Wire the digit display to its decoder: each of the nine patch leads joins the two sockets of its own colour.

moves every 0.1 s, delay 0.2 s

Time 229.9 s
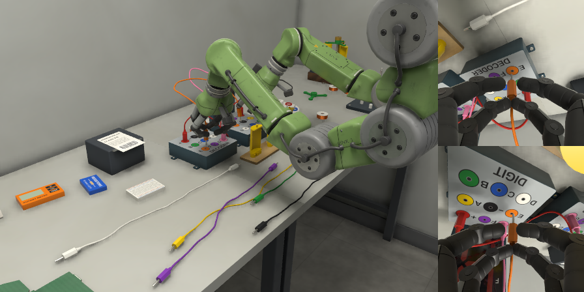C526 R519612557445583512478499402012t518486631i518514630m482508644r482496642e611582503 L492611510484590541407500464012t518514631i518486630m482494644r482508644e548588433

R496504501503500501500 L501505498501500502500
R496504501 L500503499
R496504500 L500503501
R496503501 L500503503
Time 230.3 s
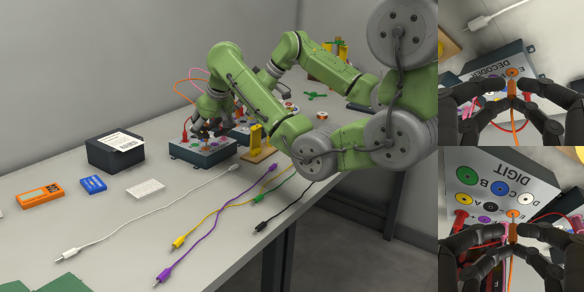C526 R517614557444582514478502402012t518486631i518514630m482508644r482496642e610585502 L492613510482589542407499464012t518514631i518486630m482494644r482508644e550589431

R497503501 L499503503
R498502500 L499503502
R500503499m500483491 L501502500
L502501499
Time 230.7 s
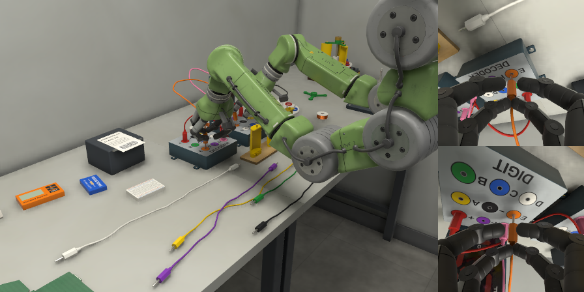C526 R515616558444581515478502402012t518486631i518514630m482508644r482496642e609585503 L491614511482589542407499463012t518514631i518486630m482494644r482508644e549590432

Rm500483491 L501500499
Re498511501 L500500500
Rm500484491e498511501
hold
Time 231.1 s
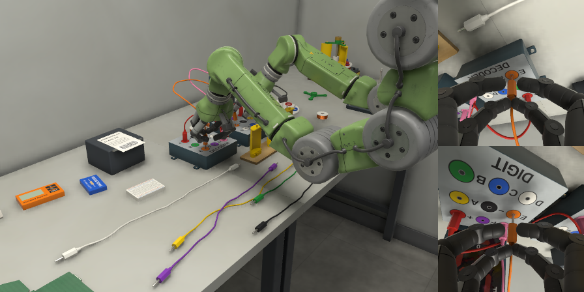C526 R515616558443581515478502402012t518486631i518514630m482507644r482495642e609587503 L491615511482589542407499463012t518514631i518486630m482494644r482508644e550590432

hold
hold
L501502499
L501505499
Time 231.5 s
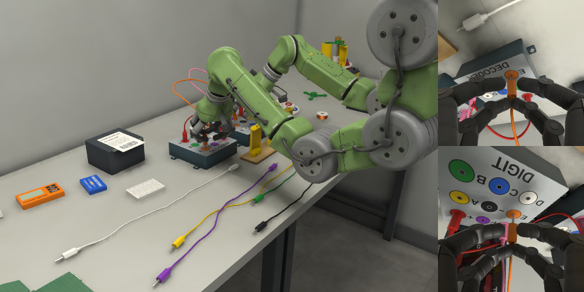C526 R515616558443581515478502402012t518486631i518514630m482507644r482495642e609588503 L491616511482589542407499463012t518514631i518486630m482494644r482508644e550590432

L501505499
Lr500487493
Lr500484492
hold
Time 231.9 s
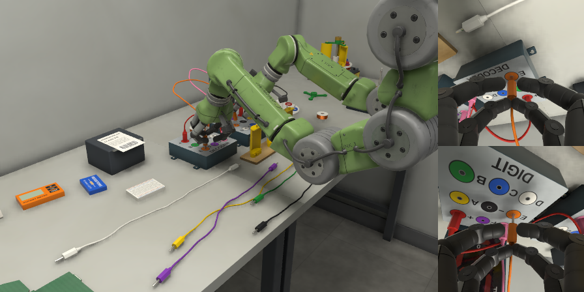C526 R515616558443581515478502402012t518486631i518514630m482507644r482495641e609588504 L491616511482589542407499464012t518514631i518486630m482494643r482508644e550590432

hold
hold
R501499499
R501497499
